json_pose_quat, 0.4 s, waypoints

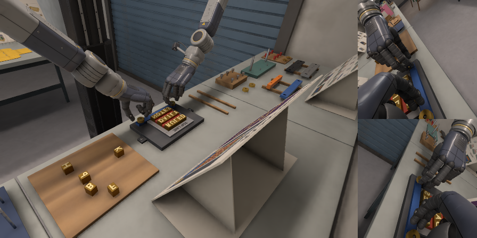R 307 -83 901, 0 8 -100, 18 98 8, 30, tips 16 24 124, 24 69 125, 7 70 125, -10 41 66, -22 39 59. L 316 76 901, -1 -9 -100, 0 100 -9, 30, tips 14 -24 124, 24 -70 126, 6 -69 125, -10 -41 63, -22 -40 57. Base. Camera 771 -429 1305, -51 62 -59, 75 66 5
{"right": {"position": [0.307, -0.083, 0.901], "rotation": [0.002, -0.092, -0.995, -0.040], "gripper": 0.030, "thumb": [0.016, 0.024, 0.124], "index": [0.024, 0.069, 0.125], "middle": [0.007, 0.070, 0.125], "ring": [-0.010, 0.041, 0.066], "little": [-0.022, 0.039, 0.059]}, "left": {"position": [0.316, 0.076, 0.901], "rotation": [0.003, 0.002, -0.999, 0.044], "gripper": 0.030, "thumb": [0.014, -0.024, 0.124], "index": [0.024, -0.070, 0.126], "middle": [0.006, -0.069, 0.125], "ring": [-0.010, -0.041, 0.063], "little": [-0.022, -0.040, 0.057]}, "base": [0.000, 0.000, 0.000]}

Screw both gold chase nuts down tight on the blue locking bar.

{"right": {"position": [0.309, -0.085, 0.901], "rotation": [0.013, 0.151, -0.988, -0.042], "thumb": [0.016, 0.025, 0.124], "little": [-0.021, 0.039, 0.059]}, "left": {"position": [0.316, 0.074, 0.902], "rotation": [-0.011, 0.244, -0.969, 0.045], "thumb": [0.015, -0.025, 0.124], "ring": [-0.010, -0.041, 0.065], "little": [-0.022, -0.040, 0.059]}}
